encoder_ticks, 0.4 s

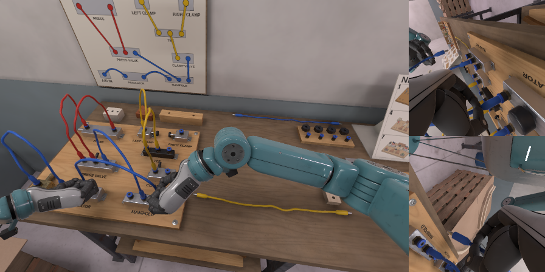R joints 55 27 -69 111 85 -51 -106, 372 80 162, 47 67 -57, -86 50 -12, 0, tips 18 37 108, 19 52 109, 7 45 62. L joints -2 40 2 105 96 -53 -138, 470 276 100, 88 -20 -44, 25 97 5, 0, tips 18 -39 105, 19 -51 107, 7 -46 62. Torso joints 348. Base. Head -7 46. Camera 133 -11 585, 69 -9 -72, -13 -99 0
2678,2352,1265,3316,3014,1472,847,0,18,37,108,19,52,109,7,45,62,2029,2507,2074,3248,3142,1448,472,0,18,-39,105,19,-51,107,7,-46,62,348,0,0,2048,1965,2570

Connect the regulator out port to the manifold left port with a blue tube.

2680,2349,1265,3313,3014,1470,848,0,19,51,99,22,40,100,7,45,63,2028,2498,2069,3229,3145,1445,453,0,22,-61,90,25,-30,90,7,-46,62,347,0,0,2048,1965,2570
